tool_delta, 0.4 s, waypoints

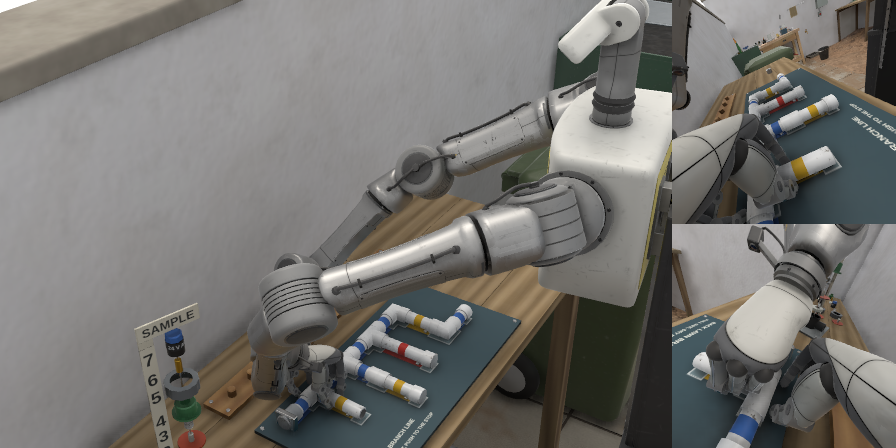R -112 1214 1341, 28 94 -19, -57 0 -82, 16, tips 15 28 135, 16 74 136, 7 47 80, -11 44 71. L -46 1213 1302, 18 98 -11, -54 0 -84, 12, tips 15 -29 134, 18 -66 135, 7 -48 68, -11 -46 60. Base. Camera 1245, -2 52 85, 100 4 0

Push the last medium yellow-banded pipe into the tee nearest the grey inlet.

R502499501500502500499t500500500i500500500m500500500r500501500 L500500500500500501488t499485496i502514495m500500500r500501501 B500500500
